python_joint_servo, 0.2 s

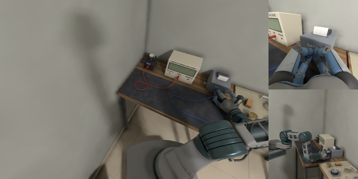R joints 67 16 74 105 -82 -6 45, 492 -443 847, 99 1 -13, -8 -74 -67, 1, tips 0 -12 156, 9 0 155, 0 8 155, -18 0 159. Torso joints 550. Base. Camera 14 161 1515, 61 -2 -79, -3 -100 0
arm.servo_j([1.170, 0.285, 1.283, 1.828, -1.436, -0.099, 0.787])
arm.gripper.move(0.001)
arm.move_thumb(0.000, -0.012, 0.156)
arm.move_index(0.009, 0.000, 0.155)
arm.move_middle(0.000, 0.008, 0.155)
arm.move_ring(-0.018, 0.000, 0.159)
torso.move(0.550)
base.move(0.000, 0.000, 0.000)

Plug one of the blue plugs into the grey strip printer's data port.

arm.servo_j([1.144, 0.305, 1.240, 1.949, -1.419, -0.194, 0.654])
arm.gripper.move(0.000)
arm.move_thumb(0.000, 0.007, 0.145)
arm.move_index(-0.016, 0.000, 0.137)
arm.move_middle(0.000, -0.018, 0.136)
arm.move_ring(0.018, 0.000, 0.135)
